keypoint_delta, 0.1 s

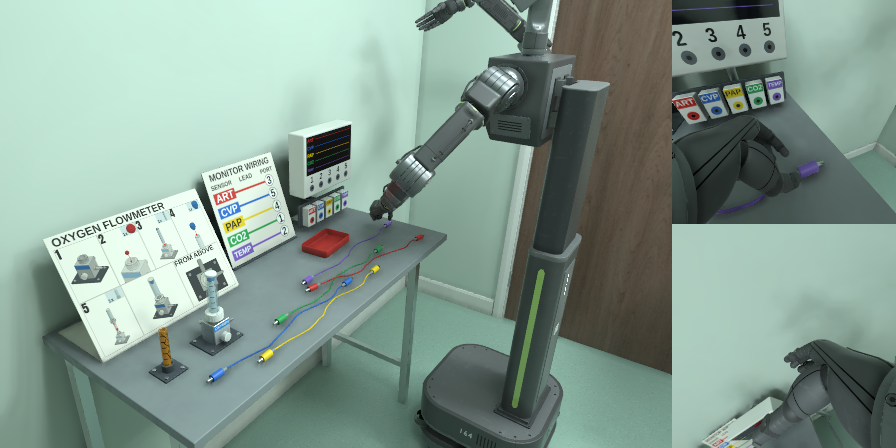R 326 25 1949, -78 34 -53, -40 40 83, 81, tips 13 -10 103, 18 89 104, 3 90 105, -11 90 102, -24 88 86. L 184 685 1642, 31 83 46, 83 0 -56, 14, tips 13 -20 104, 13 -58 106, 5 -36 62, -8 -34 56, -18 -33 50. Base. Camera 736, 1 40 92, 100 -1 0

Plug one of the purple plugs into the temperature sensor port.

R500500500500500500500500500 L508523515503499498495499502t500500501i500500500r500500500l501500500
